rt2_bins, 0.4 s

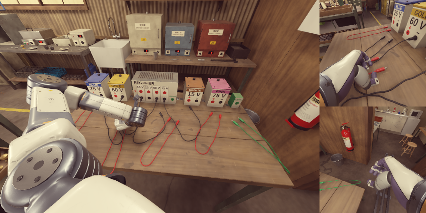R 525 -289 302, 42 28 -86, 55 -84 0, 22, tips 15 29 124, 21 65 126, 4 65 125, -12 66 122, -28 68 109. L 352 491 23, 39 31 -86, 62 -78 0, 12, tips 18 -28 106, 17 -66 108, 7 -44 74, -10 -40 66, -22 -39 60. Base. Head 39 41. Camera 116 52 548, 59 47 -66, 62 -78 0

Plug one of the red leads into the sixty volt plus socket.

0 128 128 128 128 128 128 198 128 128 128 128 128 128 128 128 128 128 128 128 128 128 128 133 132 125 129 127 127 224 128 128 128 128 128 128 128 128 128 128 128 128 128 128 128 128 128 128 128 128
